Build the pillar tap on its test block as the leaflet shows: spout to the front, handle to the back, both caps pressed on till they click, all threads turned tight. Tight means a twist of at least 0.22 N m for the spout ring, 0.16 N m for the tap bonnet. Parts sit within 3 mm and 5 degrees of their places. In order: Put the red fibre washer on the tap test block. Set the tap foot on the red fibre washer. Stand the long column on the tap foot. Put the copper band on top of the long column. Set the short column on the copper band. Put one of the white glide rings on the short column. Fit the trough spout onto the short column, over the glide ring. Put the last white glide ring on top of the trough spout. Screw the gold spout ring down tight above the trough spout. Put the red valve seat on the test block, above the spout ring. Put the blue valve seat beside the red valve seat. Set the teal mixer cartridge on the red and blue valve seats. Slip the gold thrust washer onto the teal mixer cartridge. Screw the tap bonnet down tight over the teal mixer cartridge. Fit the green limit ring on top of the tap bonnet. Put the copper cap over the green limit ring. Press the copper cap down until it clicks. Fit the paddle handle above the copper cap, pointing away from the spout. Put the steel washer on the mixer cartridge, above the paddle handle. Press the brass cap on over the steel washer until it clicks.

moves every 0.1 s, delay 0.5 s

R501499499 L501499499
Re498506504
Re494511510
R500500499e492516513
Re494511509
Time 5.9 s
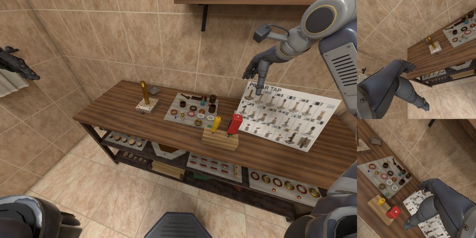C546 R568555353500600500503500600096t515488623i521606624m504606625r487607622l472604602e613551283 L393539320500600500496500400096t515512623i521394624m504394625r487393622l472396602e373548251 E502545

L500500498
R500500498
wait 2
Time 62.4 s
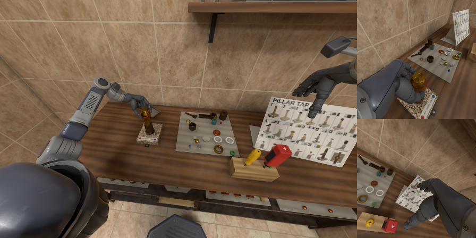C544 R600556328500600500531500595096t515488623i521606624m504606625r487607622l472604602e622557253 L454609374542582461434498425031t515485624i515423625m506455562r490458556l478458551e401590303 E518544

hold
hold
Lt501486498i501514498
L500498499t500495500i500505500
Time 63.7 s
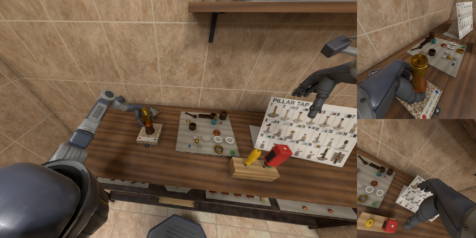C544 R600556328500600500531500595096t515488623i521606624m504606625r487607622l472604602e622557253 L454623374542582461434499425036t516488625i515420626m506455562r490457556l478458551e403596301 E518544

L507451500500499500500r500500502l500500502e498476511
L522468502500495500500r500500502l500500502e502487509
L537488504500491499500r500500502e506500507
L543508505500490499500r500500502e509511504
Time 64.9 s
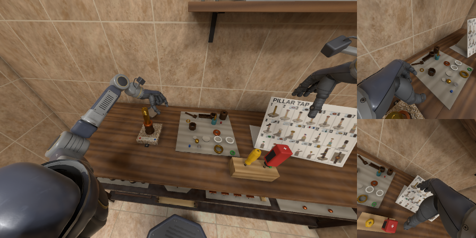C544 R600556328500600500531500595096t515488623i521606624m504606625r487607622l472604602e622557253 L480604379549582470450498413039t515491625i515417626m506457574r490460565l478461559e404589308 E518544

L542528505501489500500e523507511
L539526505501490500500e526508511
L535525505501491500500e526508509
L522523503501494500500
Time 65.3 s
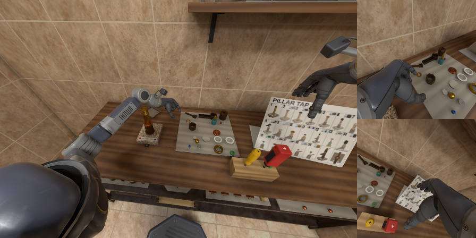C544 R600556328500600500532500595096t515488623i521606624m504606625r487607622l472604602e622557253 L500616382553582479464499407039t515491625i515417626m506457574r490460566l478461560e412595310 E518544

L509519501500497500500
L501510500
hold
L499500499
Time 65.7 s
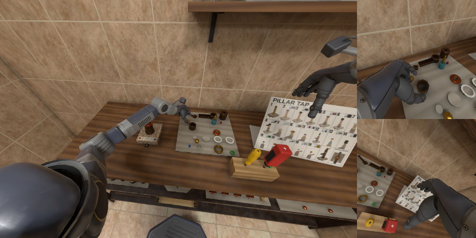C544 R600556328500600500532500595096t515488623i521606624m504606625r487607622l472604602e622557253 L518628385556582487478500402039t515491625i515417626m506457574r490460566l478461560e422599315 E518544

hold
hold
hold
hold
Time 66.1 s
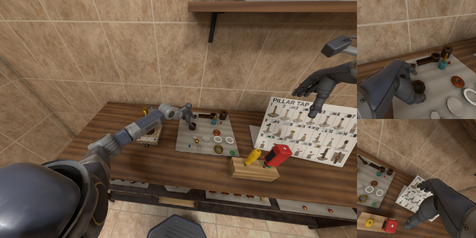C544 R600556328500600500531500595096t515488623i521606624m504606625r487607622l472604602e622557253 L522635385556582490482500402039t515491625i515417626m506457574r490460566l478461560e427602315 E518544

hold
L499499500
hold
L499499499
hold
L499504498500499500500t500499500i500501500
L499513498500498500500t500493500i500507500m500500499r500500499l501500499
L499518498t500499500i500501500m500500501r500500501l501500500
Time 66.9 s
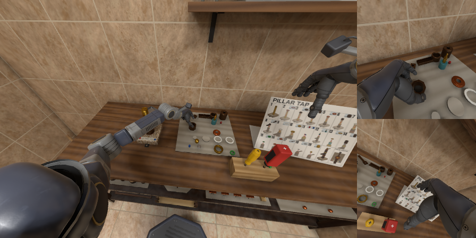C544 R600556328500600500531500595096t515488623i521606624m504606625r487607622l472604602e622557253 L522635386556582490483500402039t515491625i515417626m506457574r490460566l478461560e427602315 E518544

L500518498t500492499i501508499m500500499r500500499l500500499
L500514499t500501500i500498500m500500501r500500501l500500501
hold
L499501499
hold
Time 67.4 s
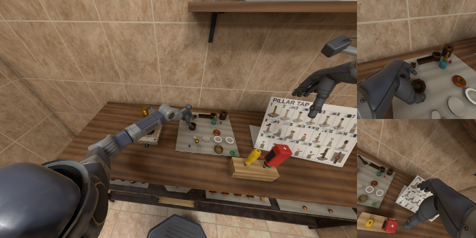C544 R600556328500600500531500595096t515488623i521606624m504606625r487607622l472604602e622557253 L522638385556582490484500401036t515489625i515419626m506457574r490460565l479461559e427603314 E518544

hold
Lt500495500i500505500
hold
Lt500495500i500505500
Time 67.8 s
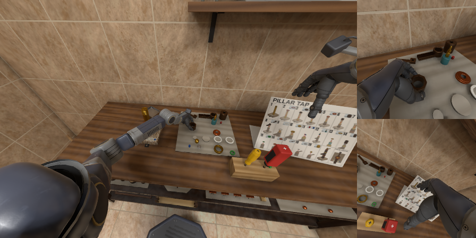C544 R600556328500600500531500595096t515488623i521606624m504606625r487607622l472604602e622557253 L522644385557582491484500401033t515486625i515420626m506457574r490460566l479461560e428606313 E518544

Lt500496500i500506500
Lt500500499i500501500
Lt500493499i501509499m500500499r500500499l500500499
Lt501484497i502517496m500500497r500500497l500500497
Lt502478495i503523494
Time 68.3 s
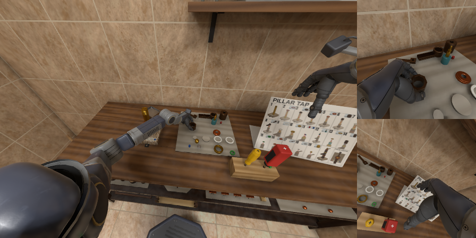C544 R600556328500600500531500595096t515488623i521606624m504606625r487607622l472604602e622557253 L522644385556582491484500401030t515484625i515422626m506457575r490460566l479461560e428606313 E518544

Lm500500497r500500497l501500497
Lt501477495m500500497r500500497l501499498
L499493499m500500497r500500497l501499498
L498483499m500500497r500500497l500500498e496492505
L492471498500501500500e490487505
L482462496500503500500t503478495m500500497r500499497l500500498e484485503
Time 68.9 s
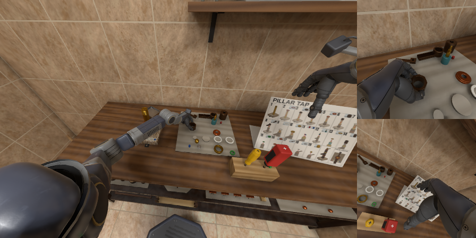C544 R600556328500600500531500595096t515488623i521606624m504606625r487607622l472604602e622557253 L522644385556582491484500401026t515482624i515426625m506457572r490460564l479460558e428606313 E518544

L474457495500504500500e479484500
L471457495500504500500m500500497l500499498e478484499
L470457494500505500500t504477495r499499498l500499498e479483498
L469457494500505500500e480483498
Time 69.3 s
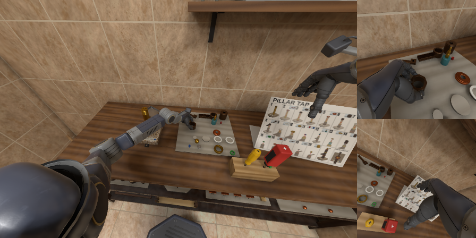C544 R600556328500600500532500595096t515488623i521606624m504606625r487607622l472604602e622557253 L522641385556582491484500401026t514482624i516426625m506457568r490460560l479460555e427604313 E518544

L469457494500505500500m500499498r499499499l500499499e481482498
L469458494500505499500e483482498
L467459494500505499500e484483496
L464463494500506500500e485484495
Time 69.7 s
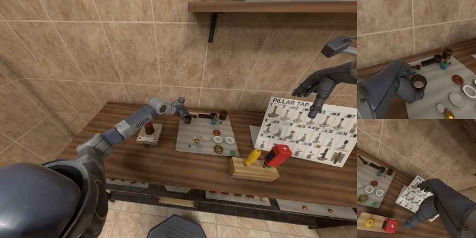C544 R600556328500600500532500595096t515488623i521606624m504606625r487607622l472604602e622557253 L512624384556582488480500402026t514482624i516426625m506457565r491459558l479460553e419598313 E518544

L461468493500507500500e485487493
L457474493499507500500e485490491
L453480492499507500500e486493489
L451486492500507500500e487496487
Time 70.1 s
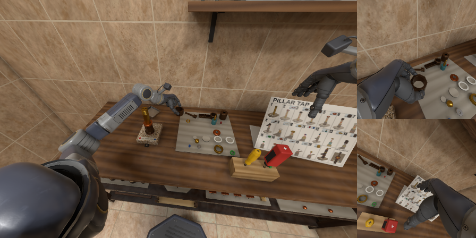C544 R600556328500600500531500595096t515488623i521606624m504606625r487607622l472604602e622557253 L500607381555582485474500404026t516482624i516426625m506456563r490458556l478458551e409590312 E518544

L452490491500507500500e488496488
L454492491500507500500e490495491
L464497493500506500500e493498492
L479506496e497502495
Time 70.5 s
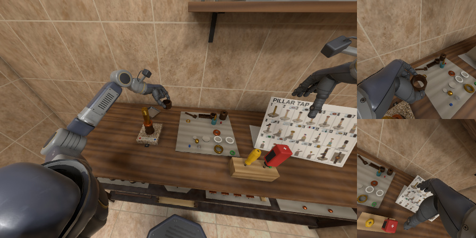C544 R600556328500600500532500595096t515488623i521606624m504606625r487607622l472604602e622557253 L481591379553582479464500407026t516482624i516426625m506456563r490458556l478458551e402585308 E518544

L492510498499502500500
L498505499
hold
hold
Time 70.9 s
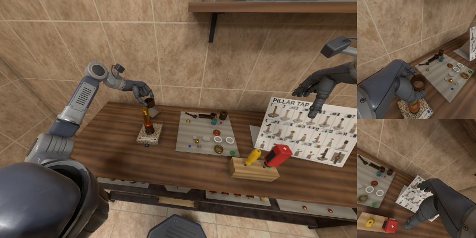C544 R600556328500600500532500595096t515488623i521606624m504606625r487607622l472604602e622557253 L460587375551582474454500411026t516482624i516426625m506456563r490458556l478458551e396583302 E518544

hold
hold
hold
L501499498
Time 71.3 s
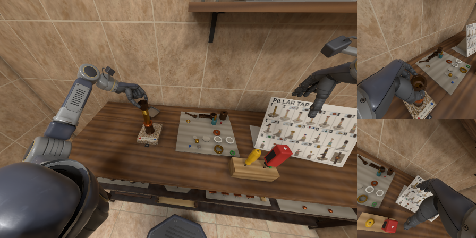C544 R600556328500600500531500595096t515488623i521606624m504606625r487607622l472604602e622557253 L454590374550582471451500413026t516482624i516426625m506456563r490458556l478458551e396585300 E518544

hold
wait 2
L500501499
L500504499501499501500
L500506499
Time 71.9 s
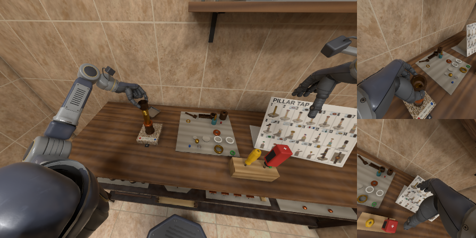C544 R600556328500600500531500595096t515488623i521606624m504606625r487607622l472604602e622557253 L454590374550582471451500413026t516482624i516426625m506456563r490458556l478458551e396584300 E518544

L500507499500500500500
L500508499
L500510499
L500516499
L500523498
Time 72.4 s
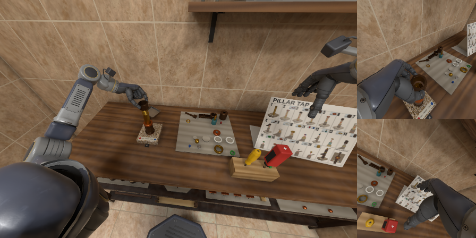C544 R600556328500600500531500595096t515488623i521606624m504606625r487607622l472604602e622557253 L454591374550582472451500413026t516482624i516426625m506456563r490458556l478458551e396585300 E518544

L500529498e502513493
L500531499
L500529499
L500526499
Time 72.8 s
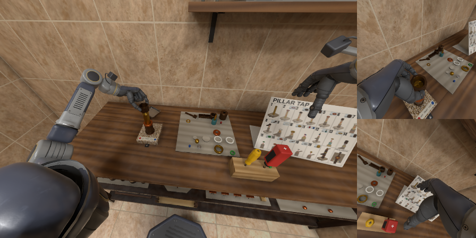C544 R600556328500600500531500595096t515488623i521606624m504606625r487607622l472604602e622557253 L454595374550582472451500413026t516482624i516426625m506456563r490458556l478458551e396588299 E518544

L500520499
L500512498
L500505498
hold
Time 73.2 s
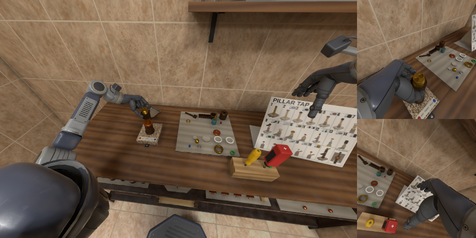C544 R600556328500600500531500595096t515488623i521606624m504606625r487607622l472604602e622557253 L454608374550582472451499413026t516482624i516426625m506456563r490458556l478458551e397594296 E518544

hold
Lt501483497i501516497r500499500
Lt500494499i500506499
L500497499t500501500i500499500r500501500
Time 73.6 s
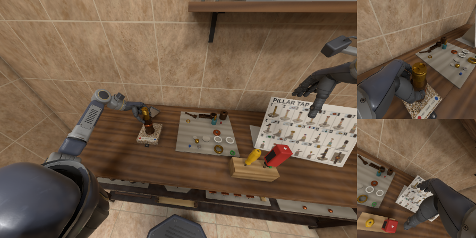C544 R600556328500600500531500595096t515488623i521606624m504606625r487607622l472604602e622557253 L454617374550582472451499413026t516482624i516426625m506456563r490458556l478458551e399599294 E518544

L500497499t500502500i500498500r500501500
L500497499t501503500i501497500
L501496499t501504500i501496500
L501488499t500505500i500495500m500501505r500500503l501502502
L500477499t499503500m500502507r500501504l500501503e495487506
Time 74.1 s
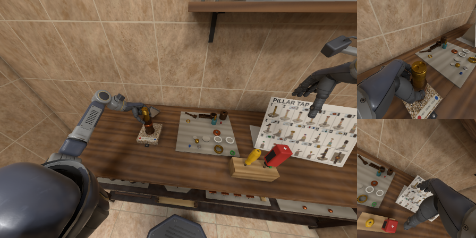C544 R600556328500600500531500595096t515488623i521606624m504606625r487607622l472604602e622557253 L454618374550582472452499413027t516483624i515425625m506456563r490457556l478458551e399599294 E518544

L501464498m500502507r500501507l501502506e493480509
L505455497m500500506e495477512
L519460496500502500500m500499505r500500504l500500502e500481515
L533473495500503500500r500500502l500500502e505487516
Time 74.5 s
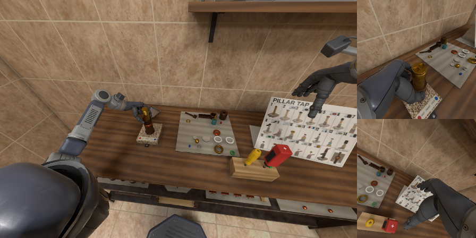C544 R600556328500600500531500595096t515488623i521606624m504606625r487607622l472604602e622557253 L454616374550582472452499413033t516487624i516421625m506456563r490458556l478458551e399599294 E518544

L543494494500504500500r500500502e510497515
L548510494500504500500
L549518493500504499500l500500501
L548519493500504499500
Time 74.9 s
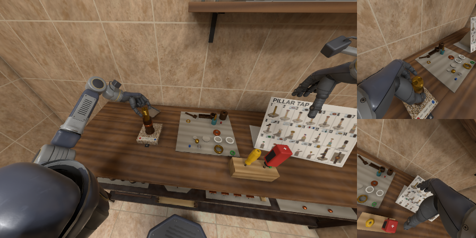C544 R600556328500600500531500595096t515488623i521606624m504606625r487607622l472604602e622557253 L456600374549582472451500413036t515489624i515418625m506457572r490459563l479461557e397592297 E518544

L547520493500504500500e518509512
L548520493500503500500e518506513
L548519493501503499500e520507513
L548519493501504499500e523507514
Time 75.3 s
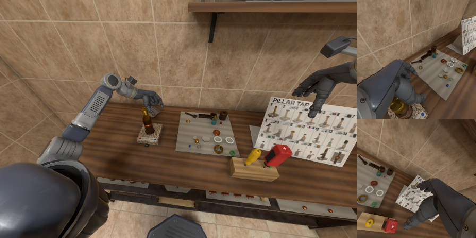C544 R600556328500600500532500595096t515488623i521606624m504606625r487607622l472604602e622557253 L475599371547582469446499416036t515489624i515418625m506457574r490459566l479461559e400590304 E518544

L547520494500504500500e526506515
L547519494500504500500e527505514
L547519493500504500500e528504513
L547520493501503500500e530504513
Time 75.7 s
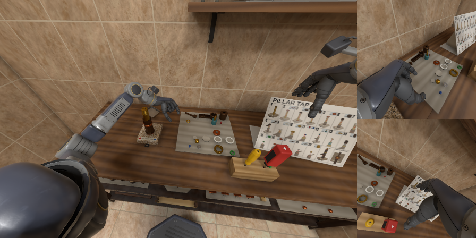C544 R600556328500600500531500595096t515488623i521606624m504606625r487607622l472604602e622557253 L496608368546582466441499419036t515489624i515418625m506457574r490459566l478461559e409594309 E518544

L548519493501503499500e532503512
L547519493500504499500e535503511
L547519494500504500500e537501510
L547519494501503500500e538500509
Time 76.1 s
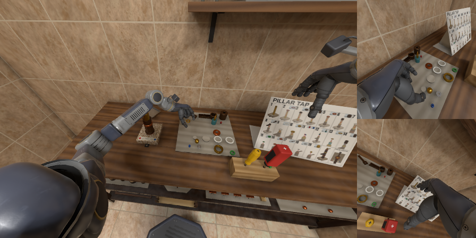C544 R600556328500600500531500595096t515488623i521606624m504606625r487607622l472604602e622557253 L518617366543582462436499424036t515489624i515418625m506457574r490459566l478461559e419596315 E518544

L544518494501503499500e538500506
L539518494501503499500e536500504
L525518496
L511516498500501500500
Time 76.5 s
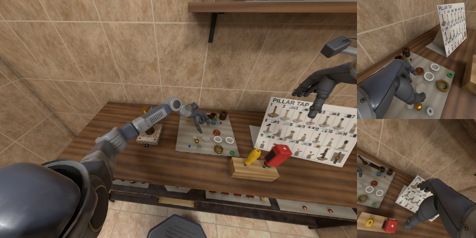C544 R600556328500600500532500595096t515488623i521606624m504606625r487607622l472604602e622557253 L539626363541582460431499428036t515489624i515418625m506457574r490459566l478461559e434598320 E518544

L502509499
hold
hold
hold
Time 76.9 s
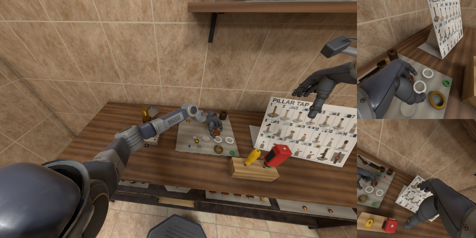C544 R600556328500600500532500595096t515488623i521606624m504606625r487607622l472604602e621557253 L558635360539582458427500431036t515489624i515418625m506457574r490459566l478461559e450598323 E518544

hold
hold
L499499500
L498499500
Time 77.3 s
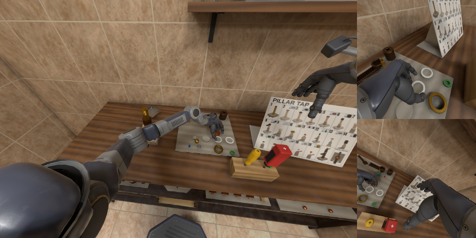C544 R600556328500600500531500595096t515488623i521606624m504606625r487607622l472604602e621557253 L559639360539582458427499432036t515489624i515418625m506457574r490459566l478461559e453599322 E518544

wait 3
L499508499
L499517499
L499519499
L499517499
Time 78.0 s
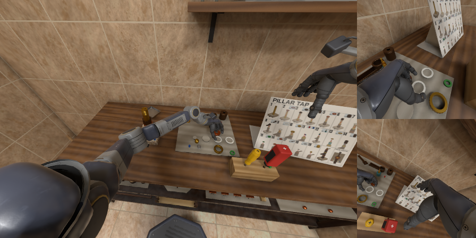C544 R600556328500600500531500595096t515488623i521606624m504606625r487607622l472604602e621557253 L559638360539582458427500432036t515489624i515418625m506457574r490459566l478461559e453599322 E518544

L499510499
hold
hold
Lt500496500i500504500
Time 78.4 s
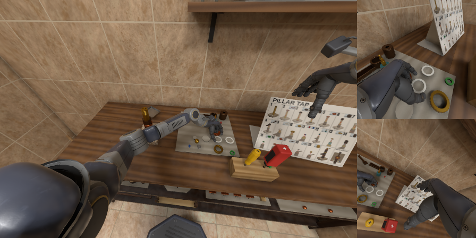C544 R600556328500600500531500595096t515488623i521606624m504606625r487607622l472604602e621557253 L559643360539582458427499432036t515489624i515418625m506457574r490459566l478461559e454600321 E518544

Lt500495500i500505500
Li500505500
Lt500496500i500505500
Lt500496500i500505500
Lt499500500i500501500
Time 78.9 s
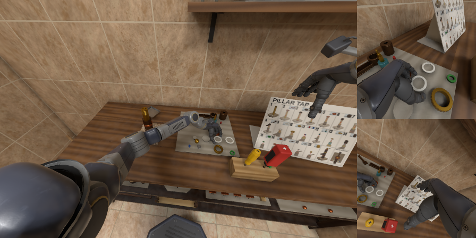C544 R600556328500600500531500595096t515488623i521606624m504606625r487607622l472604602e621557253 L559647360539582458427500432036t515489624i515418625m506457574r490459566l478461559e455602320 E518544

Lt500495499i500505499m500500499r500500499
Lt500491499i501509499m500500497r500500497l501500498
Lt501488498i501511498
Lm500500497r500500497l501499497
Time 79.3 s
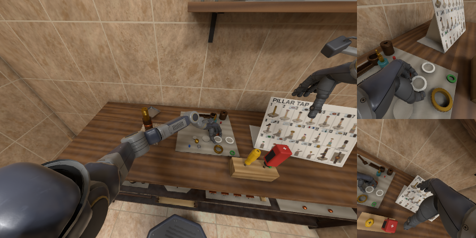C544 R600556328500600500531500595096t515488623i521606624m504606625r487607622l472604602e621557253 L559647360539582458427500432029t516485624i515423626m506457574r490459566l478461559e455602320 E518544

L499497499t501488498i501512498m500500497r500500497
L497488499t500488499m500500497l500500498
L493477500m500500497r500500497l500500498
L481469502e481490506
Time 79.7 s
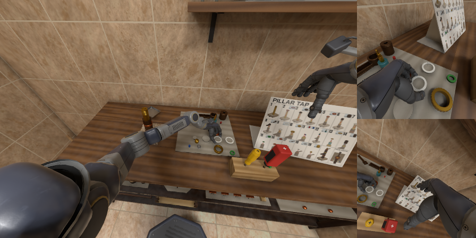C544 R600556328500600500531500595096t515488623i521606624m504606625r487607622l472604602e621557253 L559647360539582458427500432028t515484624i515425625m506457572r490459564l479461558e455602320 E518544

L468464503500499500500t501488498m500500497r500499497l500499498e471489505
L461463504e467491502
L459464504m500500497r500499498l500499498e469492500
L458465504499499500500e470491498
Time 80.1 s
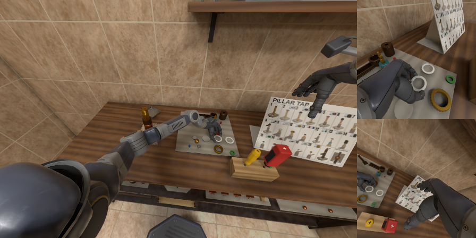C544 R600556328500600500531500595096t515488623i521606624m504606625r487607622l472604602e621557253 L558644360539582458427500432027t515483624i515425625m506457568r490460561l479460555e454602320 E518544

L458465505e472489498
L458465505500500500500m500499499r500499499l500499499e474489497
L458465504500500500500e475488497
L456467504500499500500
